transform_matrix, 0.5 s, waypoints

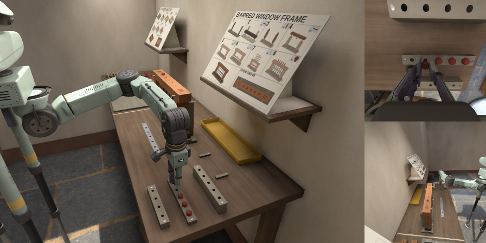R 647 -316 65, 0 0 -100, 1 -100 0, 17. Base. Camera 444 -871 622, 33 81 -48, 93 -38 0
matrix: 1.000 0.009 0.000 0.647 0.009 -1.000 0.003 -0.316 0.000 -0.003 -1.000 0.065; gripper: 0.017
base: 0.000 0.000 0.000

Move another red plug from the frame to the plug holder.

matrix: 1.000 0.010 0.001 0.647 0.010 -1.000 0.003 -0.316 0.001 -0.003 -1.000 0.051; gripper: 0.011
